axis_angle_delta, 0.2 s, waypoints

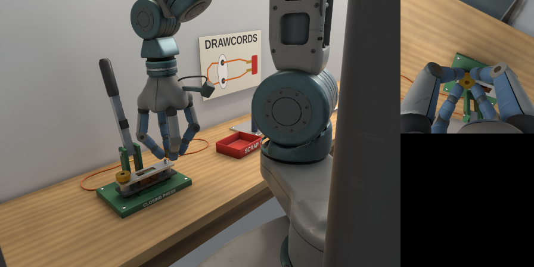R 434 68 946, 1 0 -100, 19 98 0, 23, tips 0 -20 157, 20 0 157, 0 22 157, -22 0 157. Camera -115 283 1197, 83 -44 -35, -49 -87 -7

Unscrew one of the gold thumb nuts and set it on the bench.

position: -4.8 -1.0 -0.2; rotation: 0.00 0.02 -1.00 23.5; gripper: 0.8; thumb: 0.0 1.0 -0.5; index: -1.7 0.0 -0.9; middle: 0.0 -1.7 -0.9; ring: 1.7 0.0 -0.9
